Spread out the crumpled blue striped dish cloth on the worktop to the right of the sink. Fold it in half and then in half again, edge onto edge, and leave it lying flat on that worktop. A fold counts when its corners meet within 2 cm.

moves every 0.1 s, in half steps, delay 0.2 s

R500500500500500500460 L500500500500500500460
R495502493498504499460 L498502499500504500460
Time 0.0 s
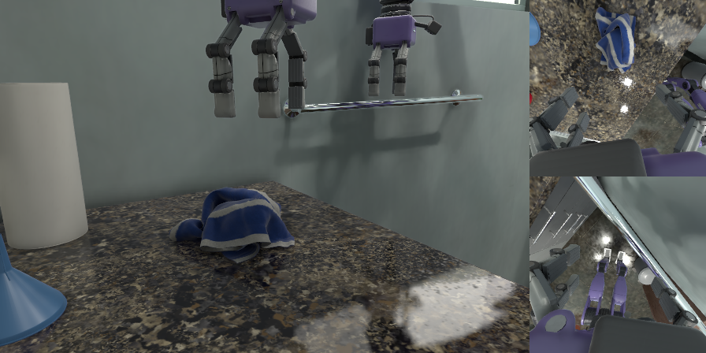C513 R572509476500600500545500589128e617390520 L503510369500600500545500589128e574446325

R487504479494508499460 L498506499498510499460
R476508461489516496500 L498512496498518499500
R463512444485522494500 L494518494497524498500
R455516433481526494500e461538487 L492522493497530498460
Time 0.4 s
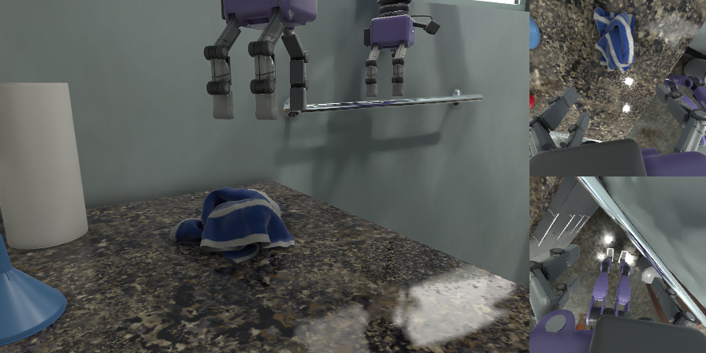C513 R571510473501600497549502587128e616391519 L502510369500600499550500587126e574447325

R453516429479530493500e461542487 L491524495497532498460
R454514428479530493500e463544488 L492520493497534498460
R454516428478530494460e464546487 L494520494495534497460
R454516428478530494460e467546488 L492522493494534499460
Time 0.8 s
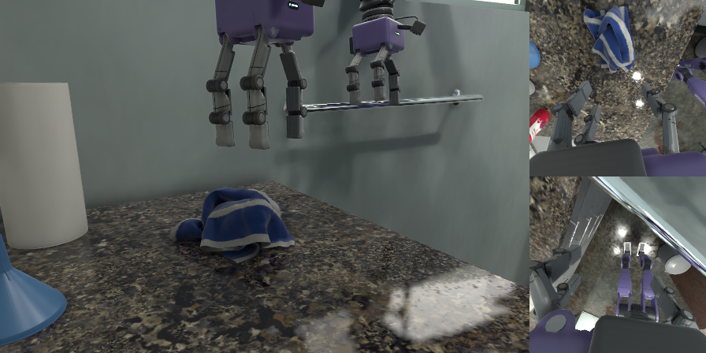C513 R561513458505598483567510574119e607400516 L501515367501600497568501573088e573450326

R452514427478530494460e470546488 L491522492496534500460
R454516428478530494460e470546483 L492524493497534498460
R454516428478530494460e471548482 L492522493497534498461
R452516427478530494460e472550480 L492524493497534498500
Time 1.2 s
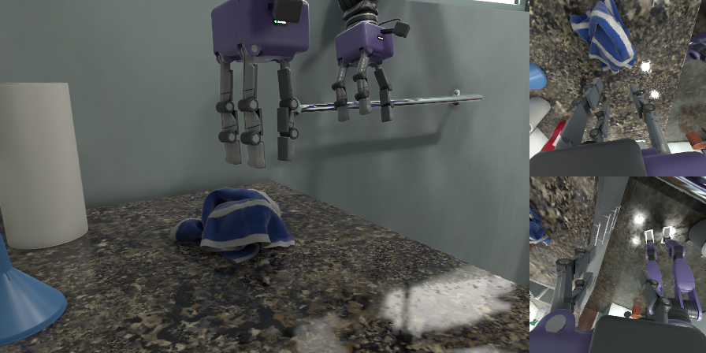C513 R552516444505595468580515557088e599410513 L499519366502600493584503555048e571453328

R451514429478530494460e473550478 L492524493497534498500
R453514429478532494461e476550477 L492524493495534497500
R454516428479532493500e478550474 L491526492494534499500
R452514427478530494500e478550469 L489528491496534500500
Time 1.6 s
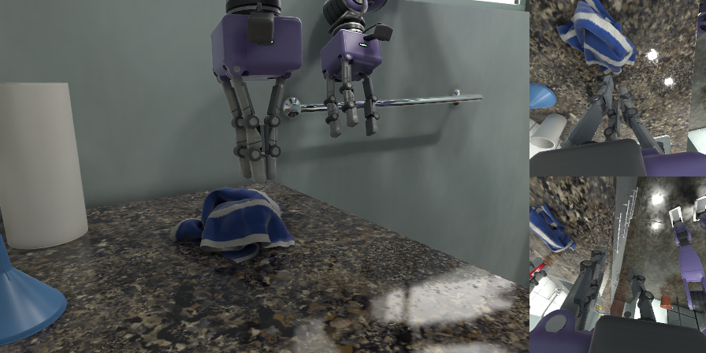C513 R540520426500587451593518532048e593421507 L497525364501599489596502528008e570456329

R454516428478530494500e479552468 L488534489497534498500
R451514429478530494500e482550467 L485538487497532498500
R451514429478532494500 L481546485497530498500
R451518429479532493500 L483546486497522498500
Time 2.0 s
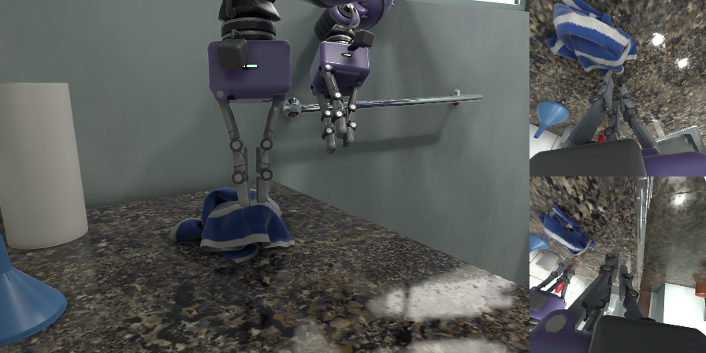C513 R530523410493578438599515507008e588432501 L495532362499599486600501502008e569459330

R451514429481530494500 L485534487497510501500
R451516429480530495500 L491522492499504502500
R450520426478532494500
R450530426482528495500 L500500500
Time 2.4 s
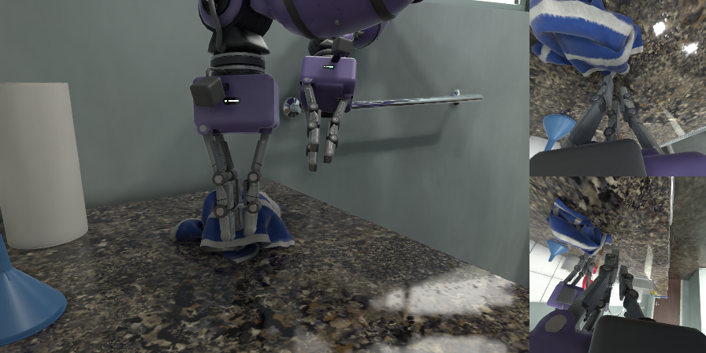C513 R521526396484570431599509485008e585444491 L492540360499599484599500489008e567465333

R453542429486522497500
R463544444491514500500
R477538464
R488522481499502502500
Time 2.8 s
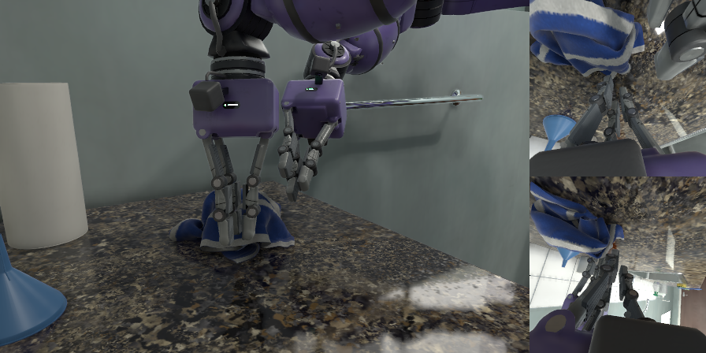C513 R509534378472561426593500464008e585459476 L491541359498599484599500488008e567465333

hold
hold
hold
hold
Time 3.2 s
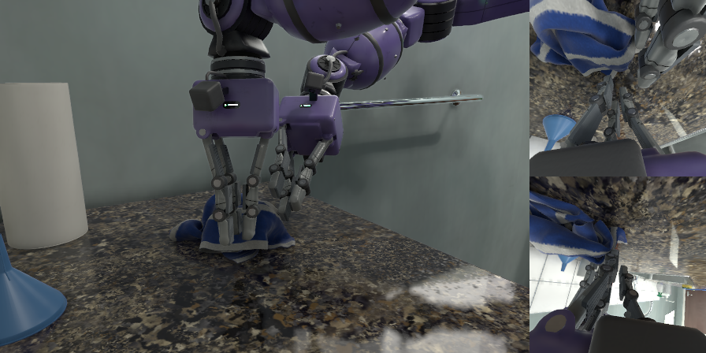C513 R507537375471560426593500463008e587468468 L491541359498599484599500488008e567465333

R498500499
L500500500
Re502514505
hold
R499504502e503520506 L500502500
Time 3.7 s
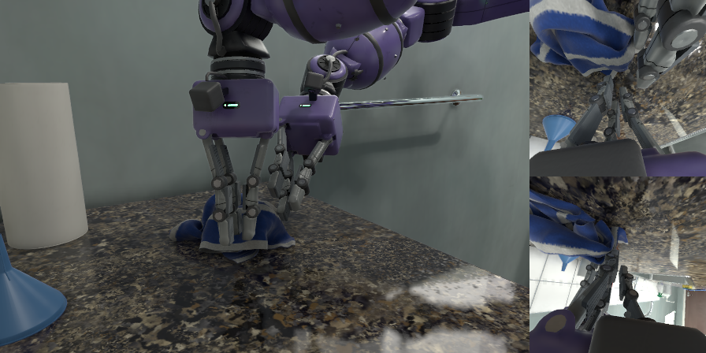C513 R507537375471560426593500463008e587468468 L491541359498599484599500488008e567465333

R500514500e508526498 L498514499
R500530500e510532487 L498530499
R498534499 L498536499
R498534499 L498534499
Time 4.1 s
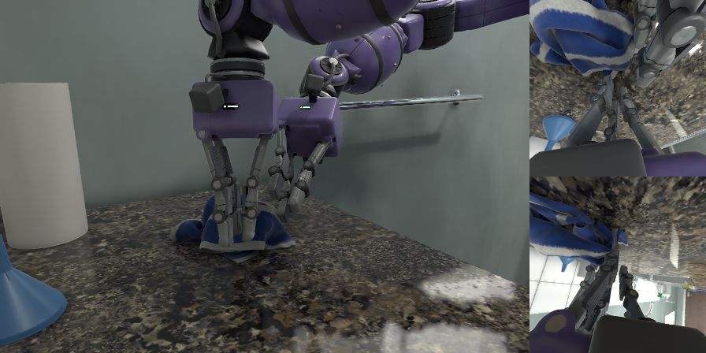C513 R507538375471560426593500463008e588472468 L491541359498599484599500488008e567466333

R498528499 L500526500
R502524501 L501522498
R519520499 L499516490
R535520499 L496516482
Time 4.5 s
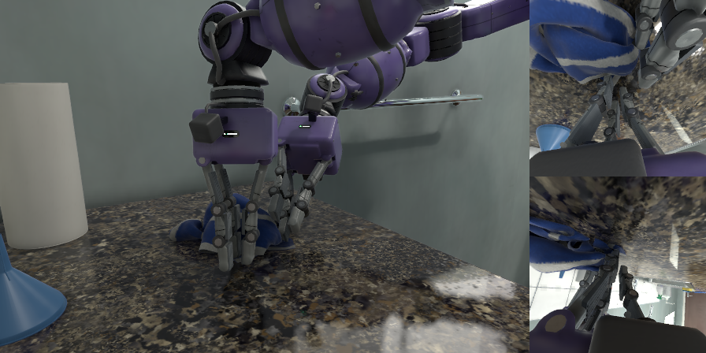C513 R507545375471560426593500463008e591478464 L491549359498599484599500488008e567469334

R549520498 L493516471
R559520497 L491514463
R565520495 L493514459
R566520496 L492512461
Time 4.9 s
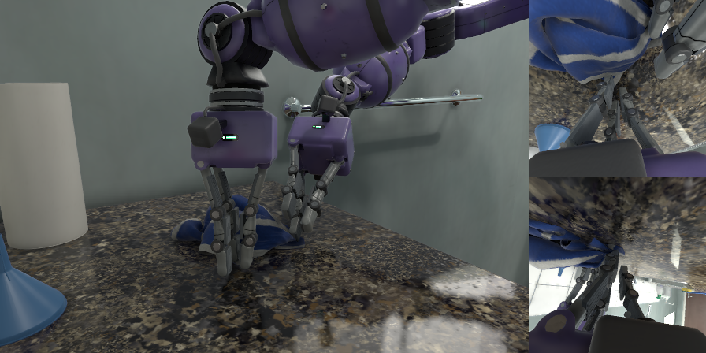C513 R512545375468559426593502462009e589475472 L490550357497599486599501488007e567470334

R570522498 L488508464
R569522500 L488504464
R568522497 L489504466
R565522498 L489504466
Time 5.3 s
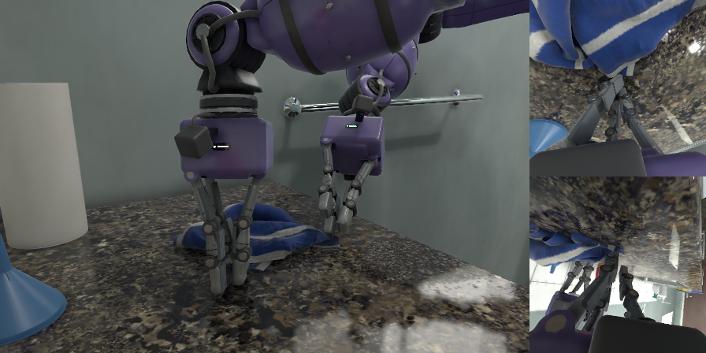C513 R525545375468558426592502462009e586466480 L489551349498599485599500488004e567470333

R558522499 L491504472
R549522498 L492504477
R533522498 L494504485
R519522499
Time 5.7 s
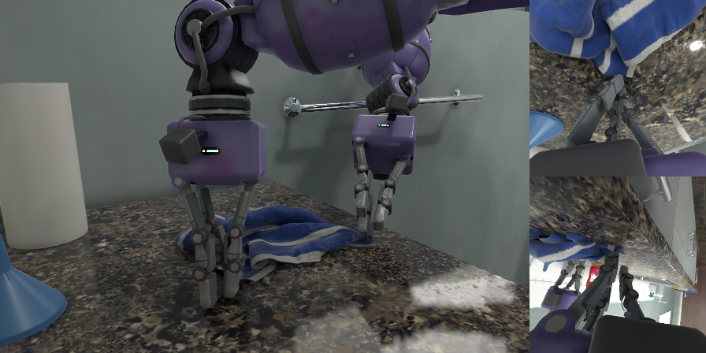C513 R535545375468558425593502462009e585457481 L487551344498599485599500488004e567470333

hold
hold
hold
hold
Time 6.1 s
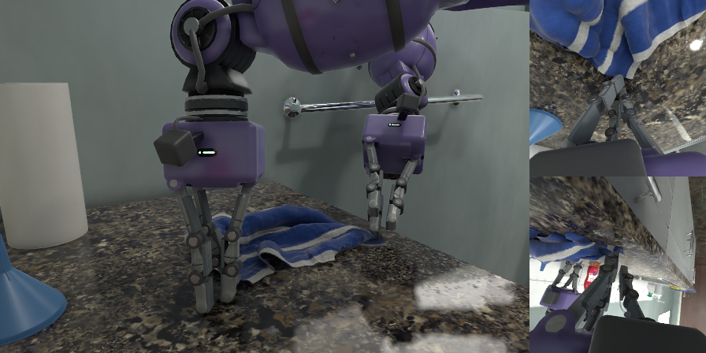C513 R539545375468559425593502462009e585455480 L487551342498599485599500488004e567470333

hold
L499494497
L499482497
L498474499
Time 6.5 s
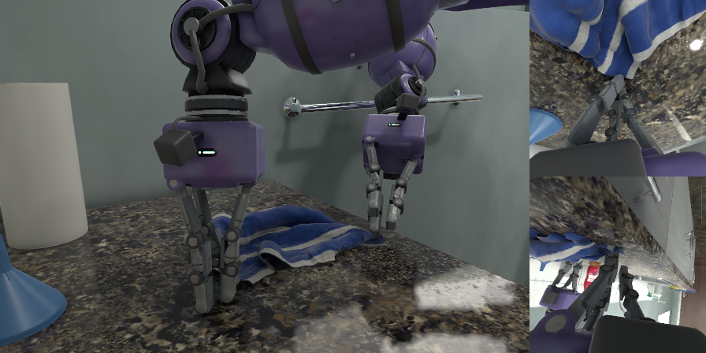C513 R539545375469559425593502463009e585455480 L487551341498599484599500488004e567470333

L497470501
L497452501
L496436507
L493436533504506498500
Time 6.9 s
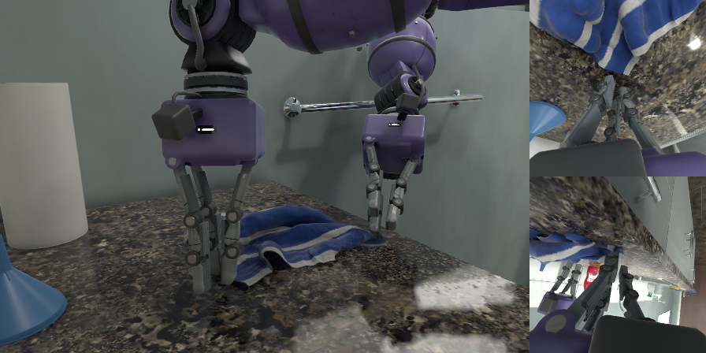C513 R539545375469559425593502463008e585455480 L487544341498599484599500488007e568467332

L487446564506512497500
L482464584506516497500
L481480595506518497500
L479486598508518498500e466508543
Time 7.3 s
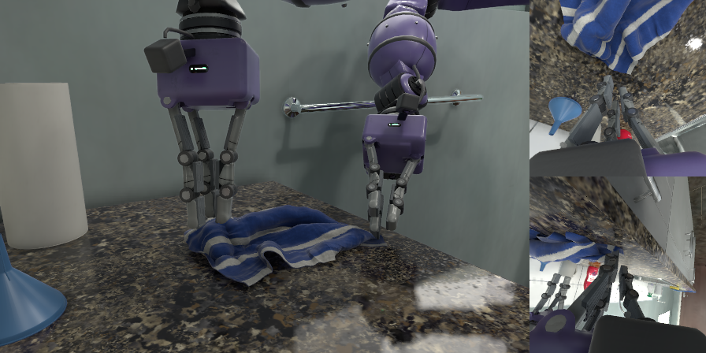C513 R539545375469559425593502463009e585455480 L485531351498599487598500482008e567462333

L479486598508518498500
L480486597508518498500
L480488597509518496500
L480486592508516498500
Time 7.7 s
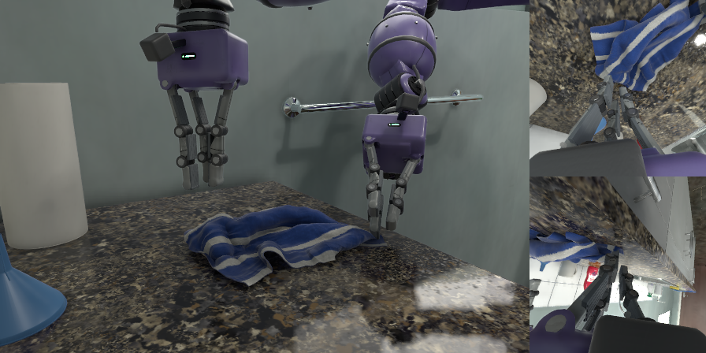C513 R539545375469559425593502463008e585455480 L480527373498600493595499468008e559464342

L483490582507516499500
L488494562505512498500
L490496538504506498500
L495498518503504499500
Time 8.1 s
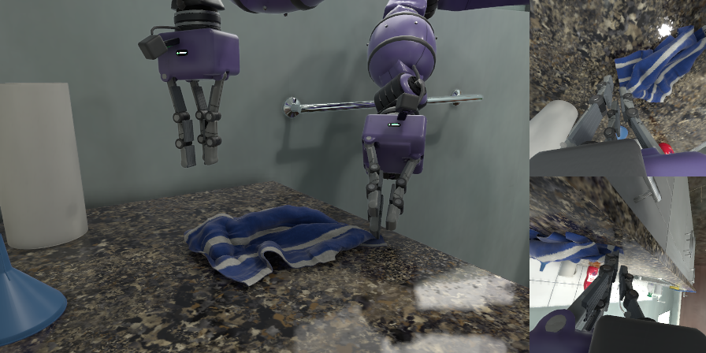C513 R539545375469559425593502463008e585455480 L477524392499600499590500457008e553466354

hold
hold
hold
hold
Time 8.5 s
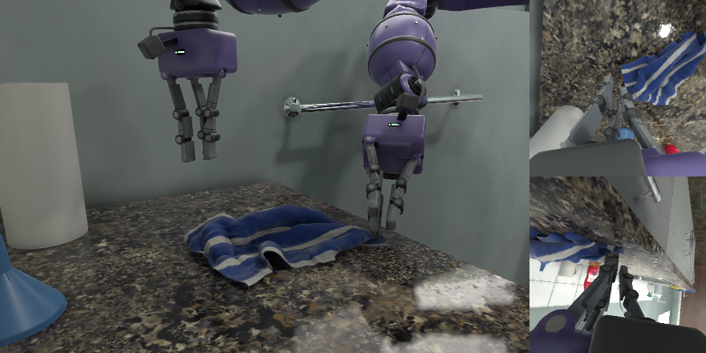C513 R539545375469559425593502463009e585455480 L476523396500600500589500454008e551467358

hold
L497502498
L496504495
hold
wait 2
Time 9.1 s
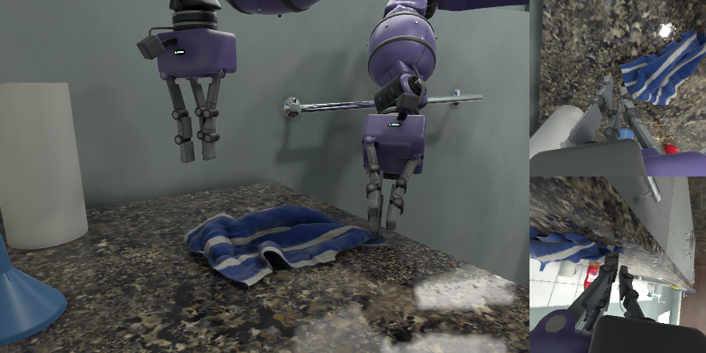C513 R539545375469559425593502463008e585455480 L476523396500600500589500455008e551467358

L501506498499506502500
L502512497496512502500
L504520493494520506500
L505524491493526508500
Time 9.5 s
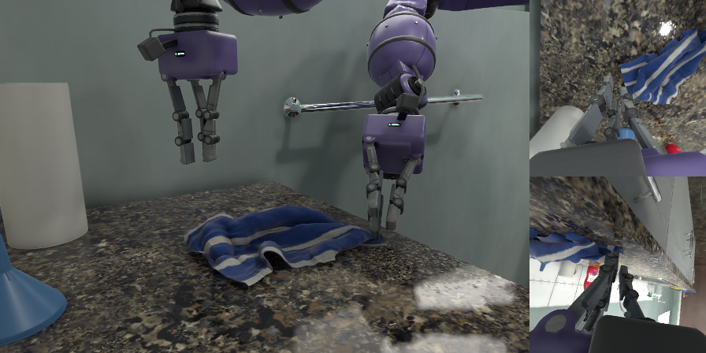C513 R539545375469559425593502463008e585455480 L476524395499600499588500452008e551467357

L507528488493530508500
L507528488493532508500
L510530487492532507500
L509530489492534507500
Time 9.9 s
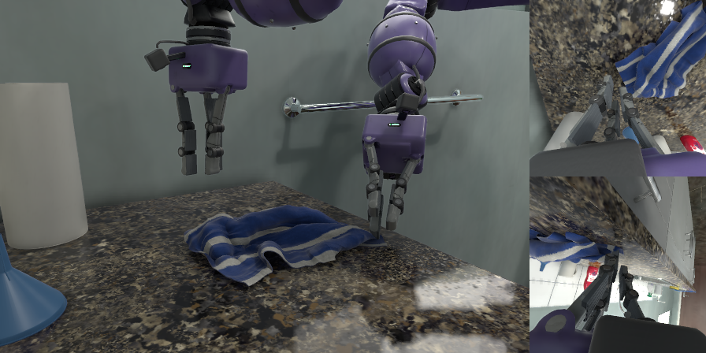C513 R539545375469559425593502463008e585455480 L478529393493600495576502435008e553468353

L506530490492534509500
L507530488492532509500
L509528489493530508500
L507524492494528506500
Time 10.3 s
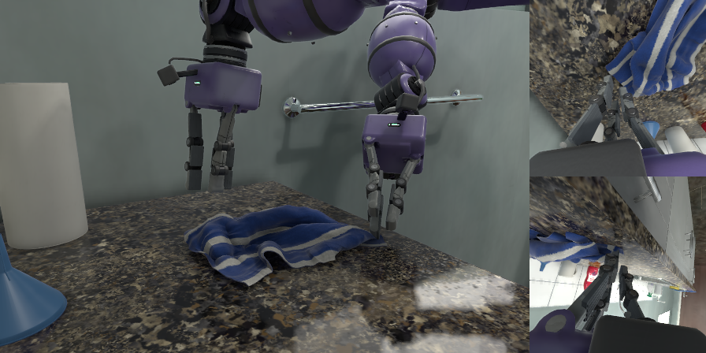C513 R539545375469559425593502463008e585455480 L480536391484598491557502418008e557469348

L502518492495520504500
L503514495496512502500
L501508498499506502500
hold
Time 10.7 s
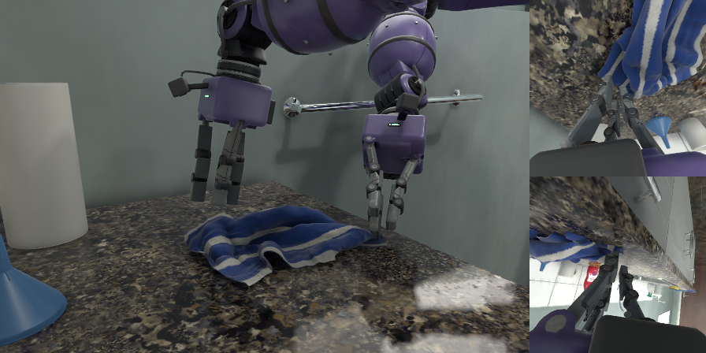C513 R539545375469559425593502463008e585455480 L481540389478597490541500409008e560470343

hold
hold
L498516499
L498532499
L498538499
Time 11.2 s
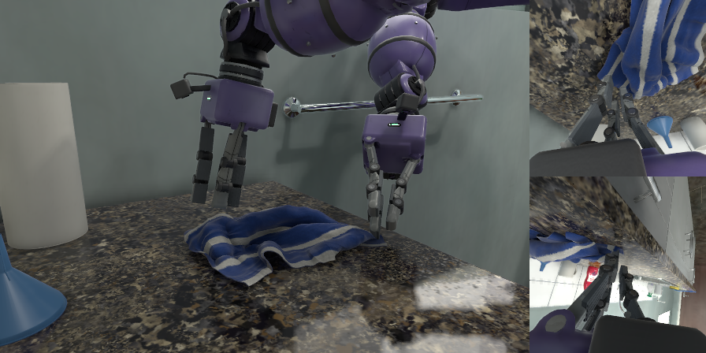C513 R539545375469559425593502463008e585455480 L481540389478597490540500408008e560470343

L498536499
L498530499
L496524500
L483518502
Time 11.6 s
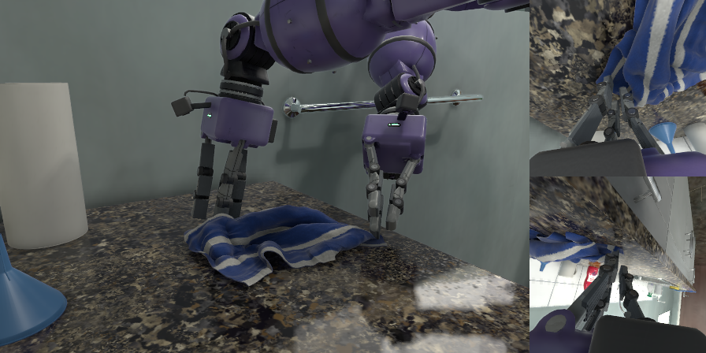C513 R539545375469559425593502463008e585455480 L481547389478597490540500408008e560473344

L469516503
L456516505
L450514504
L449510505
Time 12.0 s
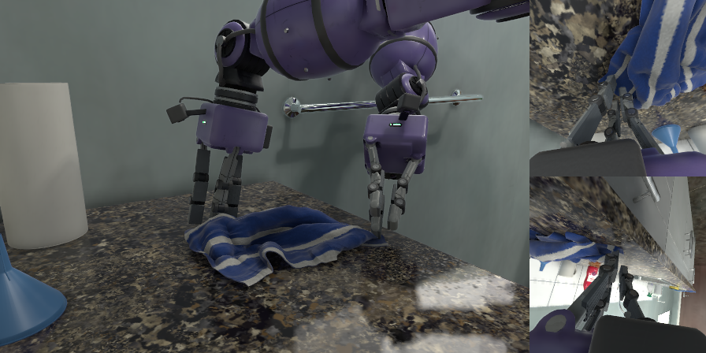C513 R540545375469559425593502463008e585455480 L478549390478597491540501408006e559475347

L450506506
L449504508
L449502508
L455502507
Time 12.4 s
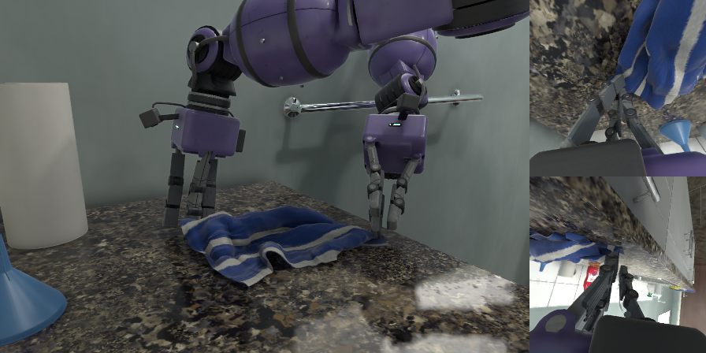C513 R540545375469559426593502463008e585455480 L468550392479597491540500408004e554478357

L465502505
L480504503
hold
hold
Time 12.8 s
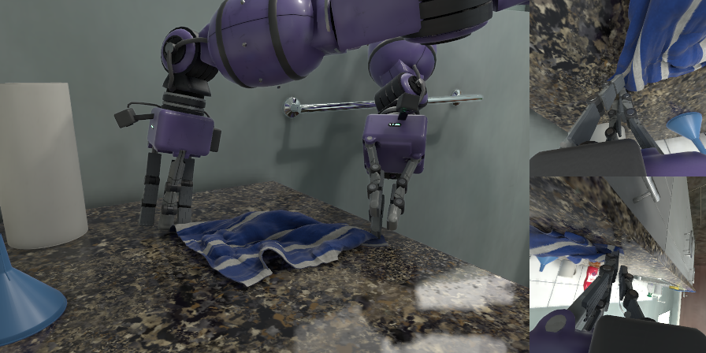C513 R539545375469559425593502463008e585455480 L459550394479597491540500408004e549478368

hold
hold
Re501518503
Re502522505
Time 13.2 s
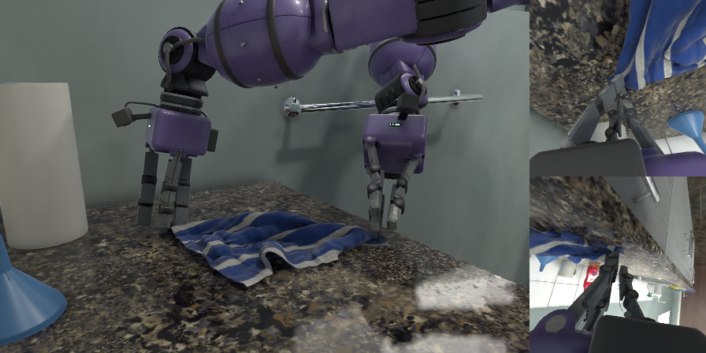C513 R540545375469559425593502463008e585455480 L459550394478597490540500408004e549478369

Re502526508
hold
Re502524508
hold
